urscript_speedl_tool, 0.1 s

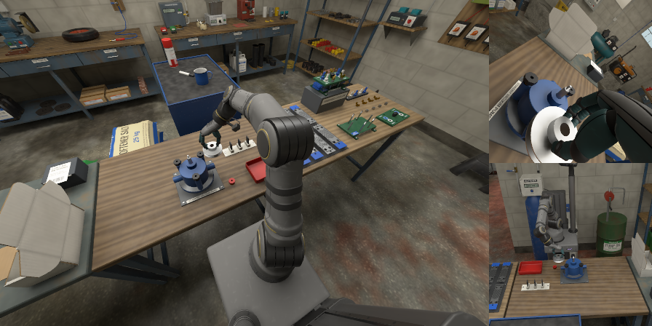R -134 474 477, 0 100 -1, -98 -1 -18, 28, tips 13 18 104, 21 60 105, 5 58 105. Base. Camera 660, 0 78 63, 100 0 0

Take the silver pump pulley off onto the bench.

speedl(in_tool([-0.065, -0.101, 0.222, -0.04, 0.03, 1.12]), a=5)
rq_move(212)
set_thumb([0.000, 0.000, 0.000])
set_index([0.000, 0.000, 0.000])
set_middle([0.000, 0.000, 0.000])
set_base([0.000, 0.000, 0.00])
